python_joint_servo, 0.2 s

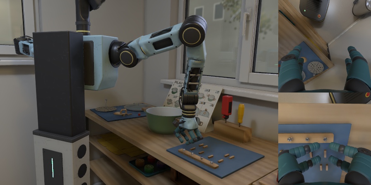R joints 20 114 -81 126 -108 29 143, 187 -466 45, 0 0 -100, 49 87 0, 17, tips 19 -17 109, 19 16 109, -19 17 109, -19 -17 109. L joints 134 80 -124 132 -78 93 158, 350 286 289, -1 0 -100, -30 95 0, 112, tips 19 66 131, 19 -66 131, -19 -66 131, -19 66 131. Torso joints 742. Base. Camera -799 -678 446, 89 42 -16, 42 -91 1
right.servo_j([0.346, 1.998, -1.412, 2.194, -1.879, 0.513, 2.501])
right.gripper.move(0.017)
right.move_thumb(0.019, -0.017, 0.109)
right.move_index(0.019, 0.016, 0.109)
right.move_middle(-0.019, 0.017, 0.109)
right.move_ring(-0.019, -0.017, 0.109)
left.servo_j([2.347, 1.389, -2.165, 2.296, -1.355, 1.618, 2.751])
left.gripper.move(0.112)
left.move_thumb(0.019, 0.066, 0.131)
left.move_index(0.019, -0.066, 0.131)
left.move_middle(-0.019, -0.066, 0.131)
left.move_ring(-0.019, 0.066, 0.131)
torso.move(0.742)
base.move(0.000, 0.000, 0.000)

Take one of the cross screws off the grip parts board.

right.servo_j([0.346, 1.999, -1.410, 2.193, -1.871, 0.514, 2.494])
right.gripper.move(0.018)
right.move_ring(-0.019, -0.017, 0.110)
